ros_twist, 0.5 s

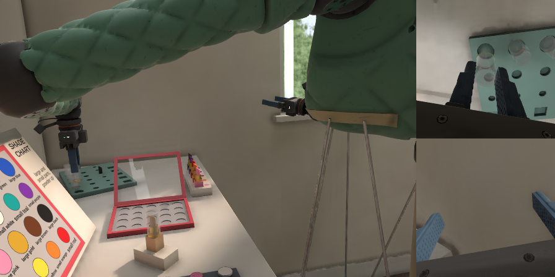R 510 -449 1004, 99 -2 17, -2 -100 1, 110. L 824 302 874, 0 0 -100, 71 -70 0, 25. Base. Camera -110 883 1155, 57 -79 -20, -82 -58 -5

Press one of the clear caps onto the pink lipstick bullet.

right_twist: {linear: {x: 0.000, y: 0.000, z: 0.000}, angular: {x: 0.00, y: 0.00, z: 0.00}}
right_gripper: {position: 0.110}
left_twist: {linear: {x: -0.001, y: -0.001, z: 0.028}, angular: {x: 0.00, y: 0.00, z: 0.00}}
left_gripper: {position: 0.016}
cmd_vel: {linear: {x: 0.000, y: 0.000}, angular: {z: 0.000}}
